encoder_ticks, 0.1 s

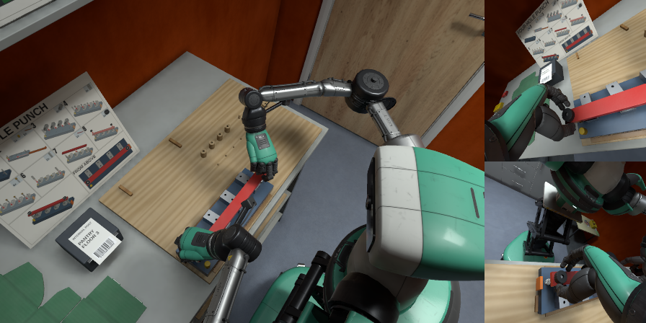R joints 109 46 -96 94 134 -96 -98, 423 -138 964, -1 2 -100, -85 52 1, 34, tips 15 23 124, 24 71 126, 6 72 125, -10 40 66, -21 39 59. L joints 134 61 -116 140 66 -81 94, 425 166 964, 1 0 -100, -97 -23 -1, 34, tips 15 -22 125, 24 -71 125, 6 -71 126, -10 -40 66, -22 -39 60. Torso joints 207. Base. Camera 228 393 1813, 25 -50 -83, -83 -55 8
3284,2568,958,3123,3569,959,929,34,15,23,124,24,71,126,6,72,125,-10,40,66,-21,39,59,3567,2738,730,3640,2797,1126,3118,34,15,-22,125,24,-71,125,6,-71,126,-10,-40,66,-22,-39,60,207,0,0,2048

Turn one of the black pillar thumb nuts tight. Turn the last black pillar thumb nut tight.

3311,2458,923,3073,3529,805,663,34,15,23,124,24,71,125,6,72,125,-10,40,65,-21,39,59,3558,2576,744,3558,2910,946,3462,35,15,-22,125,24,-71,125,6,-71,126,-10,-40,66,-21,-39,59,207,0,0,2048
